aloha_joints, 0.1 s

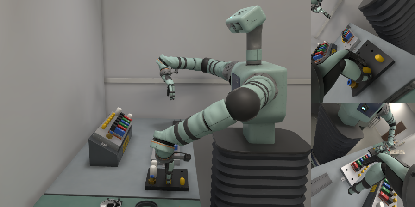R joints 50 85 -38 106 161 -102 -42, 377 -300 218, 0 0 -100, -28 96 0, 80, tips 13 -7 104, 18 86 105, 4 86 105. L joints 60 86 -84 106 144 -53 -71, 367 306 36, -1 0 -100, 1 100 0, 22, tips 13 -22 104, 18 -57 105, 4 -55 106. Torso joints 309. Base. Camera 344 1320 549, 7 -97 -22, -100 -7 0
[1.041, 1.508, -1.474, 1.857, 2.518, -0.919, -1.237, 0.27, 0.013, -0.022, 0.104, 0.018, -0.057, 0.105, 0.004, -0.055, 0.106, 0.881, 1.492, -0.658, 1.846, 2.802, -1.786, -0.728, 0.99, 0.013, -0.007, 0.104, 0.018, 0.086, 0.105, 0.004, 0.086, 0.105, 0.309, 0.000, 0.000, 0.000]

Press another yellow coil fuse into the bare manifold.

[1.036, 1.503, -1.474, 1.855, 2.514, -0.914, -1.240, 0.17, 0.013, -0.025, 0.104, 0.018, -0.052, 0.105, 0.004, -0.050, 0.106, 0.881, 1.492, -0.658, 1.847, 2.802, -1.786, -0.728, 0.99, 0.013, -0.007, 0.104, 0.018, 0.086, 0.106, 0.004, 0.086, 0.105, 0.309, 0.000, 0.000, 0.000]
